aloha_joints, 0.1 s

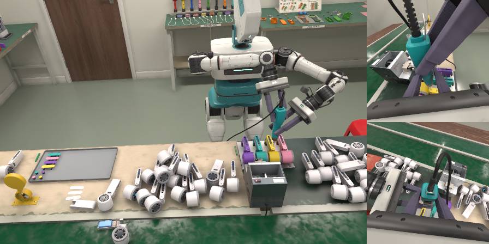R joints 113 4 -88 81 -100 80 -114, 558 87 988, 58 16 -80, 24 -97 -2, 45. L joints 75 47 -61 91 114 -60 -39, 557 77 921, 21 -81 -54, -97 -25 0, 38. Torso joints 203. Base. Camera 1540 -282 1752, -79 -3 -61, 0 100 -6
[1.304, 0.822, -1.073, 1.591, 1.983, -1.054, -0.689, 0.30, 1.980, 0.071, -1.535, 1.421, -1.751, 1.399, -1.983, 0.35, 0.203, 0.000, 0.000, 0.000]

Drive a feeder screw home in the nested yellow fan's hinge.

[1.304, 0.820, -1.073, 1.590, 1.986, -1.059, -0.695, 0.22, 1.981, 0.077, -1.534, 1.428, -1.758, 1.393, -1.984, 0.27, 0.203, 0.000, 0.000, 0.000]
